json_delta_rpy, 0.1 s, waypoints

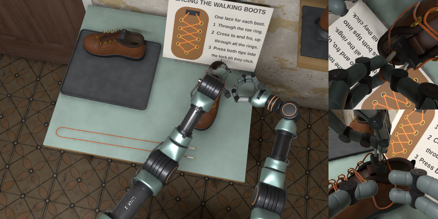R 789 -38 936, 37 88 -31, 93 -36 9, 12, tips 0 -15 129, 12 14 131, -12 14 131. L 809 36 953, 68 -7 -73, -54 64 -56, 0, tips 0 6 145, 12 -6 147, -12 -3 146. Base. Camera 147 57 2144, 35 11 -93, 31 -95 1

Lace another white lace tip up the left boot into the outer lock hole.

{"right": {"position": {"x": 0.2, "y": -0.9, "z": 0.2}, "rotation": {"roll": -0.1, "pitch": 0.3, "yaw": -0.1}, "thumb": {"thumb_x": 0.0, "thumb_y": 0.1, "thumb_z": 0.0}, "index": {"index_x": 0.0, "index_y": -0.4, "index_z": -0.1}, "middle": {"middle_x": 0.0, "middle_y": 0.1, "middle_z": -0.1}}, "left": {"position": {"x": 0.0, "y": 0.0, "z": -2.0}, "rotation": {"roll": -0.3, "pitch": 0.3, "yaw": -0.8}, "thumb": {"thumb_x": 0.0, "thumb_y": -14.2, "thumb_z": -7.0}, "index": {"index_x": 0.0, "index_y": 13.0, "index_z": -6.0}, "middle": {"middle_x": 0.0, "middle_y": 9.2, "middle_z": -5.1}}, "base": {"forward": 0.0, "left": -0.5, "turn_left": 0.0}}
